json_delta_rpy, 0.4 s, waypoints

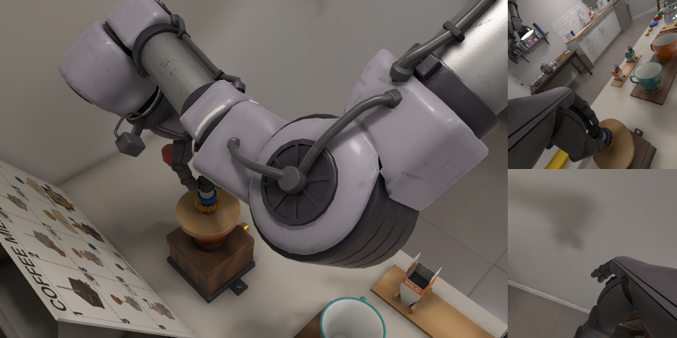R 487 -386 1170, 0 0 -100, 100 0 0, 96, tips 15 -12 123, 26 105 124, 5 106 125, -16 106 122, -40 102 103. L 347 427 969, 0 0 -100, 22 98 0, 22, tips 15 -27 124, 22 -64 125, 5 -64 126, -12 -42 56, -28 -39 51. Base. Camera -80 621 1455, 60 -38 -70, -52 -85 2

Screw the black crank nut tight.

{"right": {"position": {"x": -0.1, "y": -0.1, "z": 0.0}}, "left": {"position": {"x": -0.7, "y": -1.2, "z": 0.1}, "rotation": {"roll": 0.4, "pitch": 0.1, "yaw": 47.1}, "grip": 0.34, "thumb": {"thumb_x": 0.7, "thumb_y": 4.4, "thumb_z": -0.2}, "index": {"index_x": 1.1, "index_y": -7.1, "index_z": 0.0}, "middle": {"middle_x": 0.0, "middle_y": -6.1, "middle_z": 0.0}, "ring": {"ring_x": 0.0, "ring_y": 1.5, "ring_z": 6.2}, "little": {"little_x": 0.0, "little_y": 1.0, "little_z": 5.2}}, "base": {"forward": 0.2, "left": -0.1, "turn_left": 0.0}}
